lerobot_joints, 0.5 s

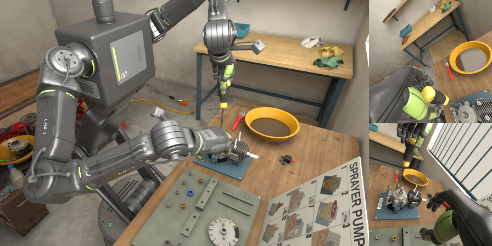R joints 44 46 -33 103 92 -68 -21, 477 -141 1013, -2 33 -94, 49 83 27, 46, tips 15 16 124, 23 77 125, 6 77 125, -10 40 66, -21 39 59. L joints 126 4 -120 88 121 -106 166, 426 74 1104, -1 0 -100, 16 -99 0, 47, tips 15 -16 124, 21 -77 125, 4 -78 126, -12 -78 122, -28 -80 109. Torso joints 451. Base. Camera 651 -596 1476, -40 70 -60, 87 48 -2
{"right_j1.pos": 43.9, "right_j2.pos": 45.9, "right_j3.pos": -32.8, "right_j4.pos": 103.3, "right_j5.pos": 91.9, "right_j6.pos": -68.5, "right_j7.pos": -20.8, "right_grip.pos": 48, "right_thumb_x.pos": 14.9, "right_thumb_y.pos": 16.3, "right_thumb_z.pos": 124.4, "right_index_x.pos": 23.4, "right_index_y.pos": 76.7, "right_index_z.pos": 125.3, "right_middle_x.pos": 6.0, "right_middle_y.pos": 77.4, "right_middle_z.pos": 125.3, "right_ring_x.pos": -9.8, "right_ring_y.pos": 40.2, "right_ring_z.pos": 66.0, "right_little_x.pos": -21.4, "right_little_y.pos": 38.8, "right_little_z.pos": 59.2, "left_j1.pos": 126.2, "left_j2.pos": 3.7, "left_j3.pos": -119.7, "left_j4.pos": 87.6, "left_j5.pos": 121.5, "left_j6.pos": -106.0, "left_j7.pos": 166.1, "left_grip.pos": 49, "left_thumb_x.pos": 15.0, "left_thumb_y.pos": -15.9, "left_thumb_z.pos": 124.1, "left_index_x.pos": 20.8, "left_index_y.pos": -77.5, "left_index_z.pos": 125.3, "left_middle_x.pos": 4.4, "left_middle_y.pos": -77.7, "left_middle_z.pos": 125.6, "left_ring_x.pos": -12.4, "left_ring_y.pos": -77.7, "left_ring_z.pos": 121.6, "left_little_x.pos": -28.1, "left_little_y.pos": -80.1, "left_little_z.pos": 109.5, "t1.pos": 450.7, "forward.pos": 0.0, "left.pos": 0.0, "turn_left.pos": 0.0}

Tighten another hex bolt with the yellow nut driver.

{"right_j1.pos": 43.9, "right_j2.pos": 46.0, "right_j3.pos": -32.8, "right_j4.pos": 103.3, "right_j5.pos": 92.0, "right_j6.pos": -68.5, "right_j7.pos": -20.8, "right_grip.pos": 48, "right_thumb_x.pos": 14.9, "right_thumb_y.pos": 16.5, "right_thumb_z.pos": 124.4, "right_index_x.pos": 22.7, "right_index_y.pos": 76.7, "right_index_z.pos": 125.2, "right_middle_x.pos": 6.0, "right_middle_y.pos": 77.4, "right_middle_z.pos": 125.2, "right_ring_x.pos": -9.8, "right_ring_y.pos": 40.2, "right_ring_z.pos": 65.8, "right_little_x.pos": -20.9, "right_little_y.pos": 38.9, "right_little_z.pos": 58.7, "left_j1.pos": 126.1, "left_j2.pos": 3.6, "left_j3.pos": -119.7, "left_j4.pos": 87.5, "left_j5.pos": 121.7, "left_j6.pos": -106.1, "left_j7.pos": 166.4, "left_grip.pos": 39, "left_thumb_x.pos": 15.0, "left_thumb_y.pos": -20.9, "left_thumb_z.pos": 124.1, "left_index_x.pos": 20.8, "left_index_y.pos": -72.5, "left_index_z.pos": 125.3, "left_middle_x.pos": 4.4, "left_middle_y.pos": -72.7, "left_middle_z.pos": 125.6, "left_ring_x.pos": -12.4, "left_ring_y.pos": -72.7, "left_ring_z.pos": 121.6, "left_little_x.pos": -27.1, "left_little_y.pos": -76.1, "left_little_z.pos": 109.5, "t1.pos": 450.7, "forward.pos": 0.0, "left.pos": 0.0, "turn_left.pos": 0.0}
